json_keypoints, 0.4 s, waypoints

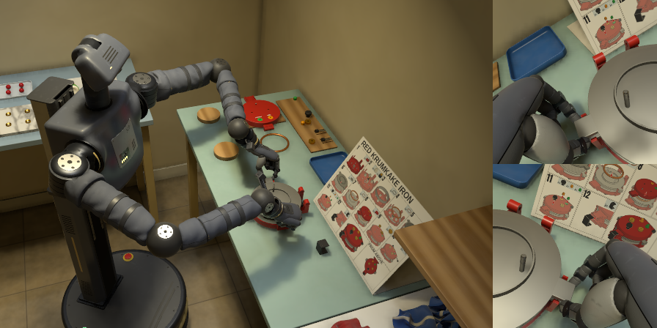R 647 42 63, -13 23 -96, 87 49 0, 9, tips 15 30 124, 16 64 125, 6 45 63, -10 43 56, -22 42 51. L 540 231 64, 11 -23 -97, -87 -49 1, 10, tips 15 -29 124, 15 -63 125, 7 -45 63, -10 -42 56, -22 -42 51. Base. Camera 809 -1081 1295, -20 73 -66, 96 29 4
{"right": {"points": [662.9, 14.6, 178.8, 634.0, 35.2, 63.3, 659.7, 49.6, 63.2], "thumb": [15.5, 29.9, 124.1], "index": [15.6, 63.8, 125.4], "middle": [6.2, 44.8, 62.6], "ring": [-10.0, 43.3, 55.8], "little": [-21.6, 41.6, 51.3]}, "left": {"points": [526.1, 258.5, 180.0, 526.7, 223.6, 64.2, 552.9, 238.4, 63.8], "thumb": [15.1, -29.1, 124.1], "index": [15.3, -63.0, 125.0], "middle": [6.8, -45.4, 62.7], "ring": [-9.9, -42.1, 56.1], "little": [-21.9, -41.6, 50.7]}, "base": [0.0, 0.0, 0.000]}

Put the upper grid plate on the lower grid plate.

{"right": {"points": [662.0, 15.0, 172.1, 637.2, 37.9, 56.5, 654.7, 47.7, 56.4], "thumb": [22.0, 68.9, 105.0], "index": [23.3, 23.9, 103.6], "middle": [6.1, 44.3, 63.2], "ring": [-10.3, 42.8, 55.9], "little": [-21.0, 41.1, 51.6]}, "left": {"points": [524.7, 258.7, 173.1, 529.9, 226.3, 57.3, 547.3, 236.1, 57.0], "thumb": [20.4, -69.1, 105.0], "index": [23.0, -25.9, 104.4], "middle": [6.8, -45.4, 62.6], "ring": [-10.4, -41.7, 56.9], "little": [-21.3, -41.6, 51.4]}}
